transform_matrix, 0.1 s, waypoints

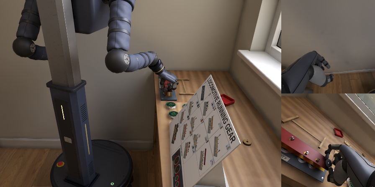R 202 -422 809, 1 0 -100, 38 -92 0, 7, tips 4 31 106, 30 62 108, 7 45 69, -10 41 63, -21 40 57. L 204 317 749, 0 0 -100, -70 -72 0, 10, tips 15 -29 124, 15 -64 126, 6 -44 74, -10 -40 66, -22 -39 59. Base. Camera -894 -719 1418, 80 34 -49, 40 -92 1
right matrix: 0.924 0.381 0.010 0.202 0.381 -0.924 0.001 -0.422 0.009 0.003 -1.000 0.809; gripper: 0.007; thumb: 0.004 0.031 0.106; index: 0.030 0.062 0.108; middle: 0.007 0.045 0.069; ring: -0.010 0.041 0.063; little: -0.021 0.040 0.057
left matrix: 0.716 -0.698 -0.002 0.204 -0.698 -0.716 -0.003 0.317 0.001 0.004 -1.000 0.749; gripper: 0.010; thumb: 0.015 -0.029 0.124; index: 0.015 -0.064 0.126; middle: 0.006 -0.044 0.074; ring: -0.010 -0.040 0.066; little: -0.022 -0.039 0.059
base: 0.000 0.000 0.000

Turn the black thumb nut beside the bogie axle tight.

right matrix: 0.924 0.381 0.010 0.202 0.381 -0.925 0.000 -0.422 0.009 0.003 -1.000 0.809; gripper: 0.000; thumb: 0.012 0.039 0.105; index: 0.025 0.054 0.105; ring: -0.010 0.041 0.062
left matrix: 0.710 -0.704 -0.002 0.204 -0.704 -0.710 -0.004 0.317 0.002 0.004 -1.000 0.749; index: 0.015 -0.064 0.125; middle: 0.006 -0.044 0.073; little: -0.021 -0.039 0.059
